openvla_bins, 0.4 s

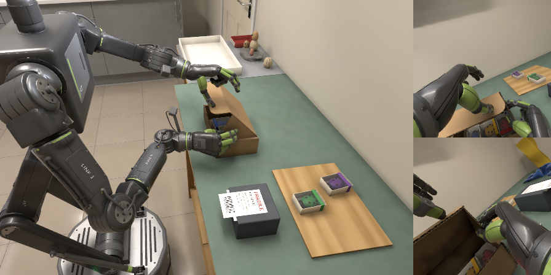R 85 -14 915, 83 -21 52, 56 27 -78, 1, tips 16 37 124, 24 55 126, 6 51 123, -10 43 56, -22 42 51. L 56 -131 875, 56 77 30, -82 51 25, 75, tips 15 -2 124, 23 -92 125, 7 -92 125, -10 -40 66, -22 -39 60. Base. Camera 1516, 0 -77 -64

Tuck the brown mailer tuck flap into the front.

128 128 128 128 128 128 0 128 128 128 128 128 128 128 128 128 128 128 128 128 128 128 127 132 131 128 128 128 201 128 128 128 128 128 128 128 128 128 128 128 128 128 128 128 128 128 128
